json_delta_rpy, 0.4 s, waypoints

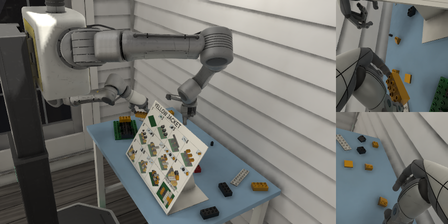R 564 -131 904, 0 0 -100, 71 71 0, 26, tips 15 21 122, 17 80 124, 7 47 80, -11 43 71. L 443 95 867, 35 34 -87, -71 70 -1, 37, tips 13 -15 134, 16 -88 135, 7 -48 68, -11 -47 60. Base. Camera -170 -1097 1572, 49 74 -46, 85 -52 6

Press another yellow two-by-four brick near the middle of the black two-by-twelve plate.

{"right": {"position": {"x": 0.1, "y": 0.3, "z": 0.1}, "grip": 0.24, "thumb": {"thumb_x": -0.1, "thumb_y": 0.7, "thumb_z": 0.0}, "index": {"index_x": 0.3, "index_y": -0.7, "index_z": 0.1}, "middle": {"middle_x": 0.0, "middle_y": 0.0, "middle_z": 0.1}, "ring": {"ring_x": 0.0, "ring_y": 0.0, "ring_z": 0.1}}, "left": {"position": {"x": -59.2, "y": 50.7, "z": -31.6}, "rotation": {"roll": 0.6, "pitch": -0.2, "yaw": 22.0}, "grip": 0.21, "thumb": {"thumb_x": 3.0, "thumb_y": -39.1, "thumb_z": -10.1}, "index": {"index_x": 4.6, "index_y": 38.1, "index_z": -9.8}, "middle": {"middle_x": 0.0, "middle_y": 0.0, "middle_z": -0.3}, "ring": {"ring_x": -0.2, "ring_y": -0.3, "ring_z": -0.1}}, "base": {"forward": -0.2, "left": 0.2, "turn_left": 0.0}}
